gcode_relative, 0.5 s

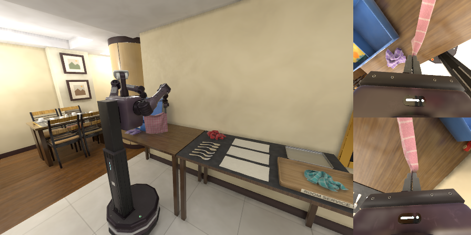R 595 -6 289, 8 7 -99, 76 64 11, 2. L 435 183 302, 8 7 -99, -63 -77 -10, 1. Base. Camera -658 -1016 656, 80 54 -26, 55 -83 -3

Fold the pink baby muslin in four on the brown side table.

T1 G91 G1 X-0.3 Y0.1 Z0.2 A0.0 B0.0 C0.0 S0.0
T2 G91 G1 X-0.8 Y-0.2 Z0.5 A0.0 B0.0 C0.0 S0.0
